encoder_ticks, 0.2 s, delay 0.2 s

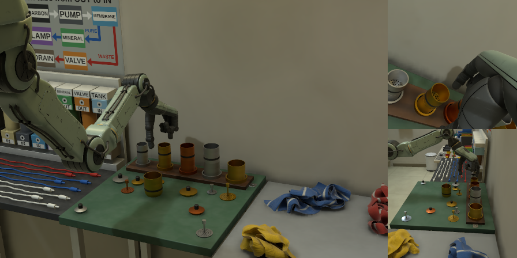R joints -18 35 78 -10 -76 15, 767 207 140, 1 0 -100, 100 3 1, 54, tips 20 6 149, 20 105 150, 8 53 88, -13 49 78. Torso joints 672. Base. Camera -595 -1107 895, 71 61 -36, 64 -77 -4
1843,2441,2936,1936,1178,2222,54,20,6,149,20,105,150,8,53,88,-13,49,78,672,0,0,2048

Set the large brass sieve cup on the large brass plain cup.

1862,2301,3134,1947,1116,2199,53,20,6,149,20,105,150,8,53,89,-13,48,79,672,0,0,2048
